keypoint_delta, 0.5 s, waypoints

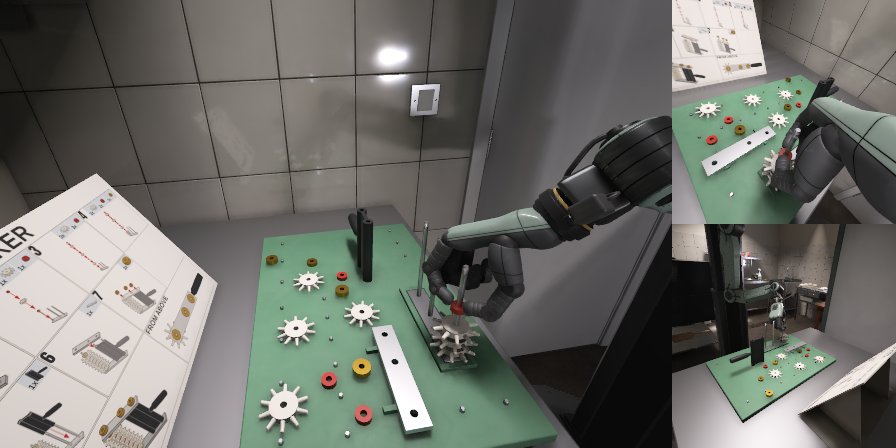R 155 312 334, -26 93 -24, -62 3 78, 5, tips 22 38 129, 24 72 131, 8 52 82, -13 50 72. Base. Camera 422, -2 46 89, 100 4 0

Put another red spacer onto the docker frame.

R500528500497499503504499495t500503499i501497499m500501499r500500499 B500500500
